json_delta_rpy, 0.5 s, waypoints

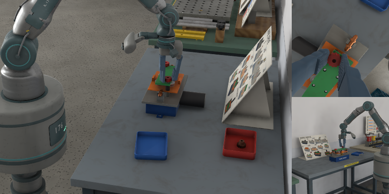R 522 195 148, 0 -1 -100, -94 -34 1, 26. Base. Camera 867 -1450 941, -22 86 -46, 97 25 2

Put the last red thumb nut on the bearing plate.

{"arm": {"position": {"x": 4.5, "y": 15.1, "z": -0.5}, "rotation": {"roll": 0.3, "pitch": -0.3, "yaw": -69.0}, "grip": 0.00}, "base": {"forward": 0.0, "left": -1.0, "turn_left": 0.0}}
